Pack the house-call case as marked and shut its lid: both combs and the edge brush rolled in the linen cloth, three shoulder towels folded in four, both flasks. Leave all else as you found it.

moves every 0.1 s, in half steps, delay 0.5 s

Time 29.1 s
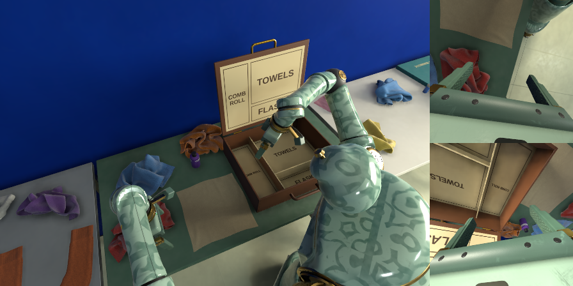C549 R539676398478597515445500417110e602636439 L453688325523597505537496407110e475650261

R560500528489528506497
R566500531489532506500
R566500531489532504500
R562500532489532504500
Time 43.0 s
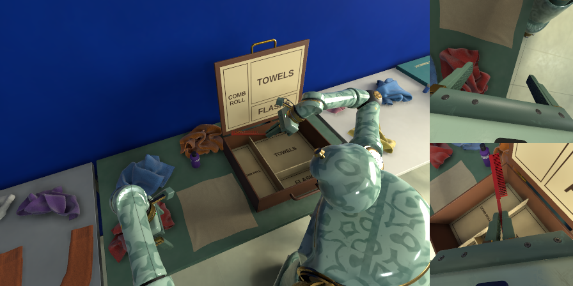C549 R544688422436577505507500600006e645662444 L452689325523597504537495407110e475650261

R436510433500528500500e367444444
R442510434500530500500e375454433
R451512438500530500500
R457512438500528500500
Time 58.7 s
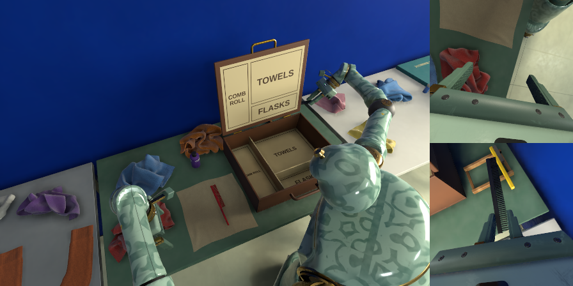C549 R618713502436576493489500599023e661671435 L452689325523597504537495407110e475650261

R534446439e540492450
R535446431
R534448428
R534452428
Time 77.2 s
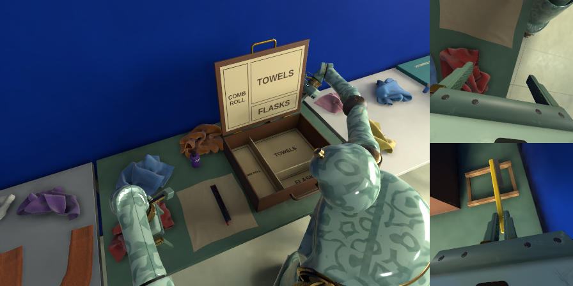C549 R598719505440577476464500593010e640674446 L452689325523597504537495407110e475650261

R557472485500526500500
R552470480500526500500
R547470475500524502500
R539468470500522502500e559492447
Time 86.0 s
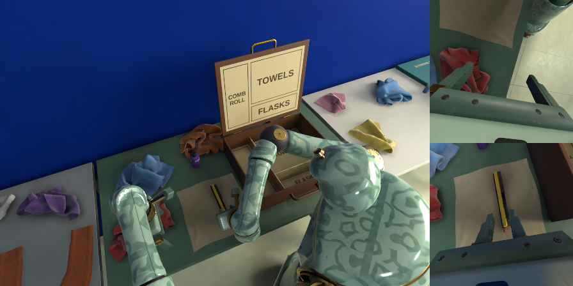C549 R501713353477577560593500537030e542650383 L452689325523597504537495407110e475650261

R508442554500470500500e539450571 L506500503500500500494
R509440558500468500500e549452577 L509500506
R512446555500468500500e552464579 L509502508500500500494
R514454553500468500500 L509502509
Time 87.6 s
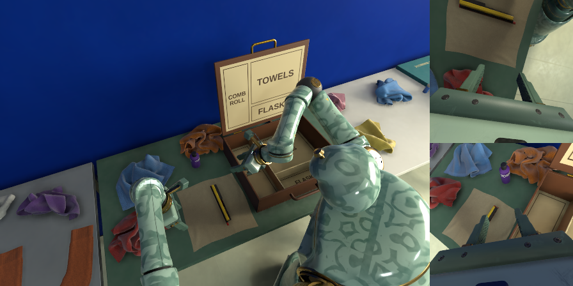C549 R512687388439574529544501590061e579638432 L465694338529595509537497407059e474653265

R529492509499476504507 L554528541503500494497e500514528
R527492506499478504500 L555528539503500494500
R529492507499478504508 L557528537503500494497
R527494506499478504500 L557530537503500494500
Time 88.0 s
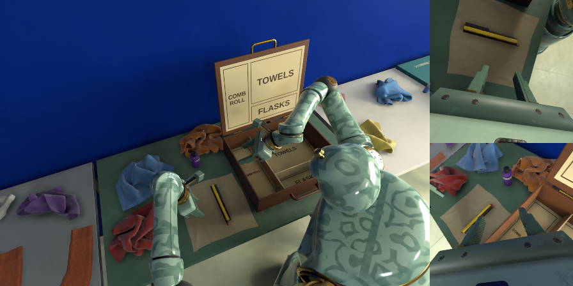C549 R518685396431571515521500598077e599646443 L478700349534593513537499407047e473657271

R525492506499480504507 L557530537503500494497
R523494506499480504500 L557532537503500496500
R522494503499478504507 L559534538503500496500
R522494503499478504500 L561536536503500494500
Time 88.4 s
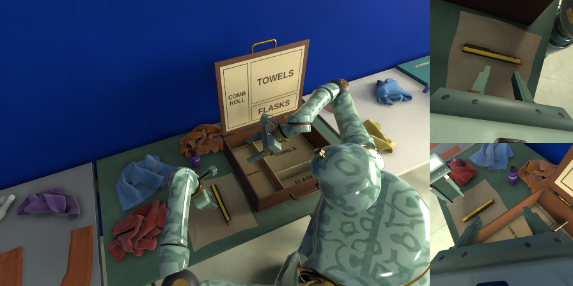C549 R525684398427569502503500600092e614652447 L490706358538591515537499407041e473660278

R520496503499480504504 L557534533503500494496
R514498500499484504500 L548528528503500496500
R510498500500488502500 L535520520
R506498499500492500500 L519510509502498498500e503500509
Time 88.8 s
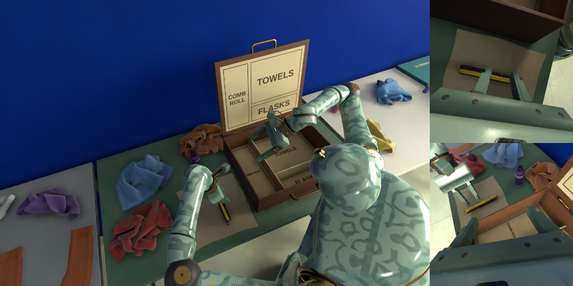C549 R530682400426566490487500599106e626658448 L502714367541590516537499407038e473665285

R502498500 Le500496500
L500498498
hold
hold
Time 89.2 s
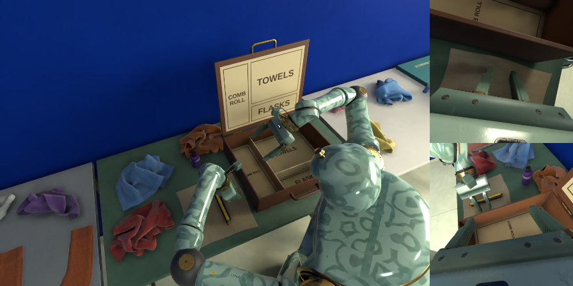C549 R533682400426564480474500597110e634662447 L514721373544588517537499407034e475670293

hold
R502500498
R502502498 L500498500
hold
hold
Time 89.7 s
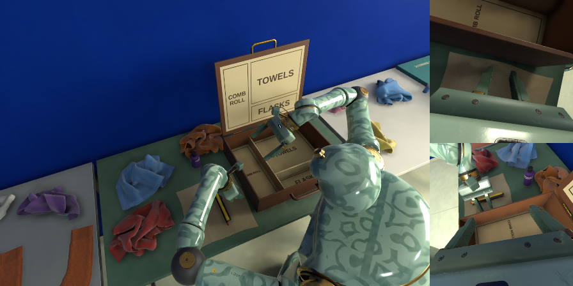C549 R534682400427564478472500596110e636662447 L515721374544588518537500407034e475670294

hold
L508506499
L518512499
L524520500
L522524501
L518524501
L510520502
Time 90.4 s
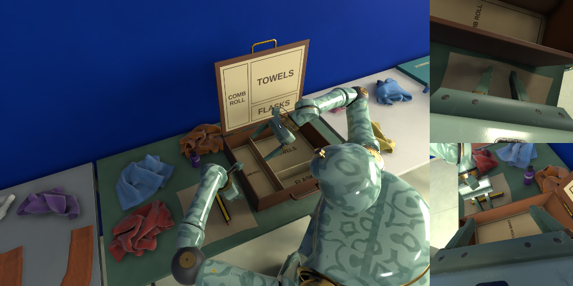C549 R534682400427564478472500596110e636662447 L515721374544588518537500407034e475670294

R500498498 L504516501
L502510500
hold
hold
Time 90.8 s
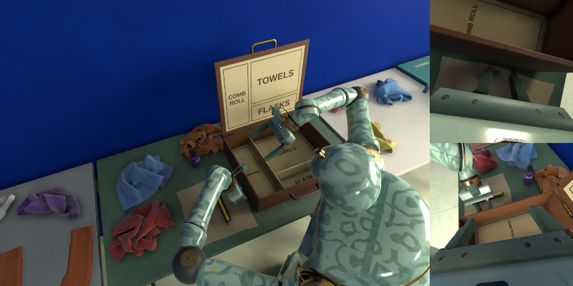C549 R534682400427564478472500596110e636662447 L519725374544588518537500407034e475673295

L500506498500500500495
hold
hold
hold
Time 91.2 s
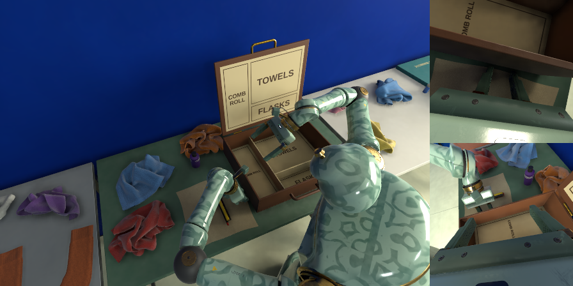C549 R534682400427564478472500596110e636662447 L520728375544588518537500407034e476675296

L500506500500502502495
hold
L500506500500500500495
hold
L500506498500500500495
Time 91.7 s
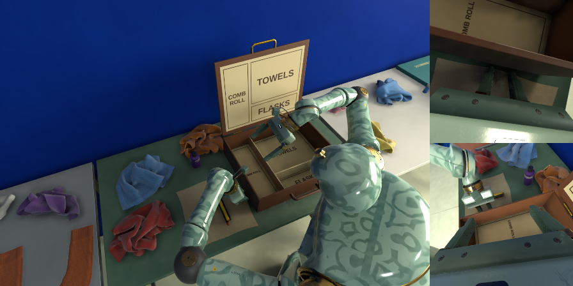C549 R534682400427564478472500596110e636662447 L520728375545588518538500407029e476675296

L500506498500500502500
L500506500500500502495
hold
L500506500500500500497
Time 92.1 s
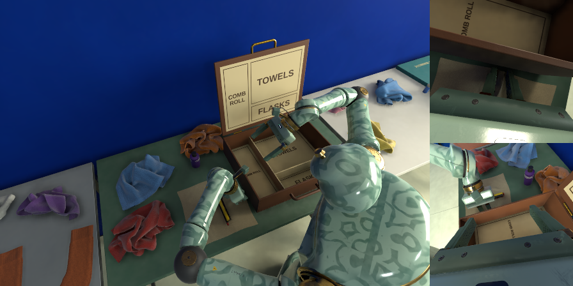C549 R534682400427564478472500596110e636662447 L520728375544588518537500407020e476675296

hold
hold
hold
hold
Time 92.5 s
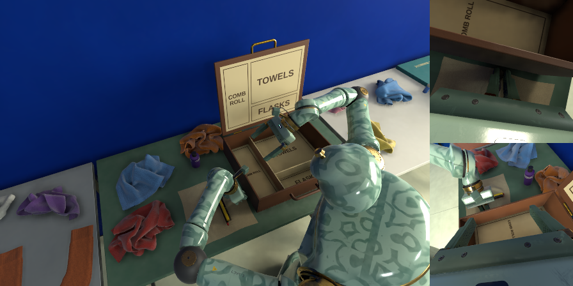C549 R534682400427564478472500596110e636662447 L520728375544588518537500407010e476675296

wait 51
L498500498
L494492497
L491480494
L487470494
L485468494
L483468493
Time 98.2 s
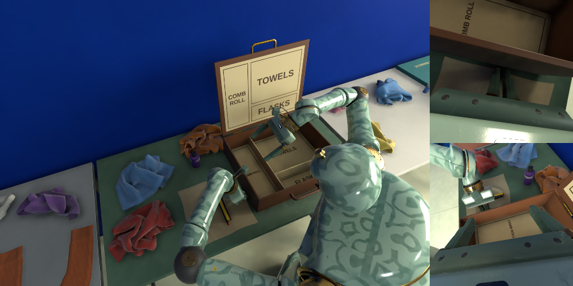C549 R534682400427564478472500596110e636662447 L520728375544588518537500407007e476675296

L483468491
L483470491500500498500
L481472491501500496500
L479476491
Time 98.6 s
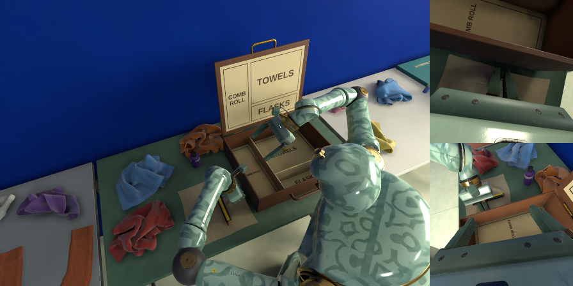C549 R534682400427564478472500596110e636662447 L518724374544588518537500407007e475673294

L477478490500500498500
L475480490501500496500
L474482488503500496500
L474486488503500496500
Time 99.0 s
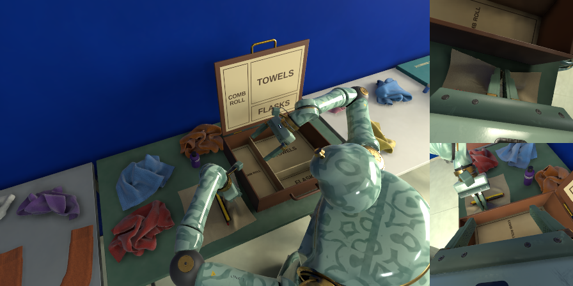C549 R534682400427564478472500596110e636662447 L514718372545587518537500407007e474669292

L472488487501500494500
L470492487501500494500
L470496487
L470498487503500496500
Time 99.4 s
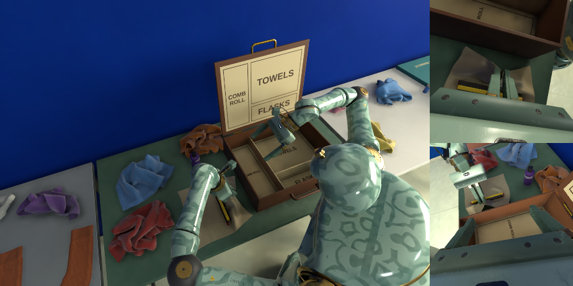C549 R534682400427564478472500596110e636662447 L509713370547586519537500407007e474668289

L470500487503500496500
L470504487501500496500
L472510487501500496500
L472514487501500496500e498506489
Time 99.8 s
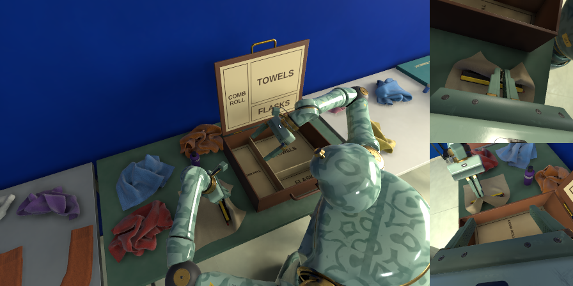C549 R534682400427564478472500596110e636662447 L502711367550584520537500407007e473668285

L474516488501500496500
L475520490503500496500
L481524491503500496500
L485526494503500496500
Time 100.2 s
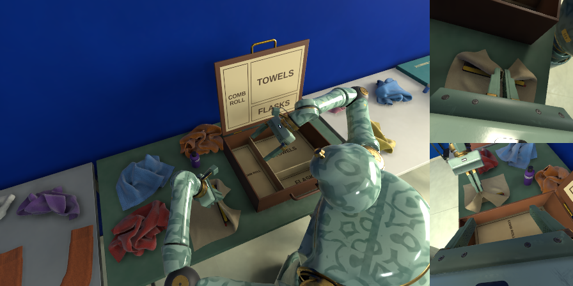C549 R534682400427564478472500596110e636662447 L496711365553582521537500407007e472670282

L490530496
L494530497500500498500
L498526498500500498500
L498518498
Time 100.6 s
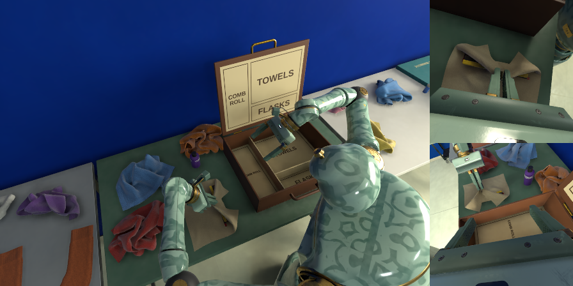C549 R534682400427564478472500596110e636662447 L490716362555580522537500407007e472672279

L500510500
L500502500
hold
hold
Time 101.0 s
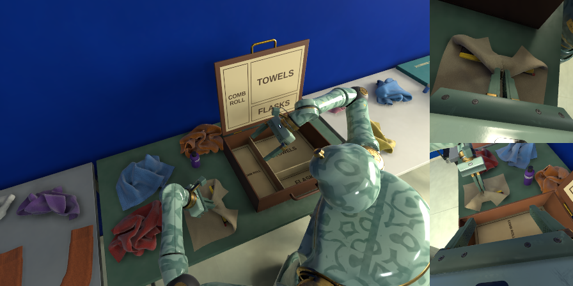C549 R534682400427564478472500596110e636662447 L488722362557579523537500407007e472677279

hold
hold
hold
hold
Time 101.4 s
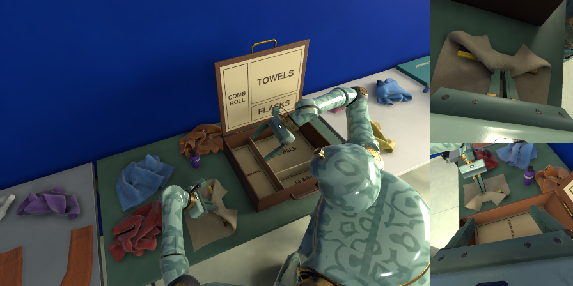C549 R534682400427564478472500596110e636662447 L488724362557579523537500407007e472679279

hold
hold
hold
L502512500
L504522501
L504518501
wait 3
L500500498500500500517
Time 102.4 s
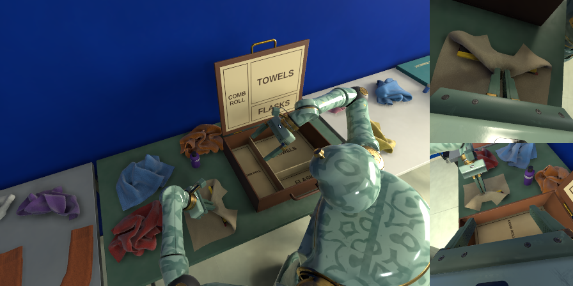C549 R534682400427564478472500596110e636662447 L488725362557579523537500407007e472679279

hold
hold
hold
hold
